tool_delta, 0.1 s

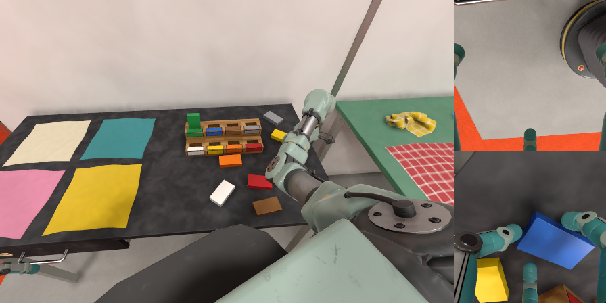R 293 619 541, -5 100 -2, -91 -6 -41, 59, tips 0 -19 146, 40 23 147, -41 23 147. L -501 499 51, 0 100 0, 88 0 48, 142, tips 0 82 147, 71 -41 147, -71 -41 147. Base. Head -28 49. Camera 1450, 0 75 66, 100 0 0

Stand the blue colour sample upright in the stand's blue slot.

R500500512500500500501t500499499i500500500m500500500 L500500500
